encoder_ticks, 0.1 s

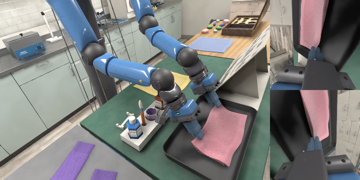R joints -4 15 73 -2 -53 -86, 654 -183 49, 58 1 -82, 82 1 58, 4. L joints -26 24 59 -19 -53 -56, 650 0 48, 57 1 -82, -82 -1 -57, 4. Torso joints 797. Base. Camera 781 -554 507, -60 57 -56, 75 64 -15
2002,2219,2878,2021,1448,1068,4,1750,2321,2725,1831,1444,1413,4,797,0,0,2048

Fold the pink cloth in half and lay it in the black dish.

2001,2178,2903,2019,1465,1069,2,1735,2282,2753,1819,1450,1436,3,797,0,0,2048
